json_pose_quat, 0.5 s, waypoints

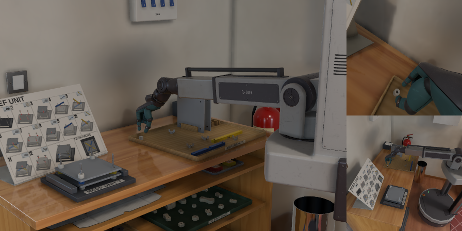R 777 -239 56, 5 14 -99, 94 -34 0, 11, tips 15 26 122, 15 69 123, 6 37 87, -9 32 79, -18 32 70. Base. Camera -214 1448 627, 43 -86 -25, -90 -45 -1
{"arm": {"position": [0.777, -0.239, 0.056], "rotation": [0.044, -0.816, -0.572, -0.063], "gripper": 0.011, "thumb": [0.015, 0.026, 0.122], "index": [0.015, 0.069, 0.123], "middle": [0.006, 0.037, 0.087], "ring": [-0.009, 0.032, 0.079], "little": [-0.018, 0.032, 0.070]}, "base": [0.000, 0.000, 0.000]}

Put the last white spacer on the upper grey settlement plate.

{"arm": {"position": [0.784, -0.239, 0.052], "rotation": [0.044, -0.816, -0.572, -0.062], "thumb": [0.016, 0.026, 0.122], "middle": [0.006, 0.036, 0.087], "ring": [-0.009, 0.031, 0.078], "little": [-0.018, 0.032, 0.071]}}
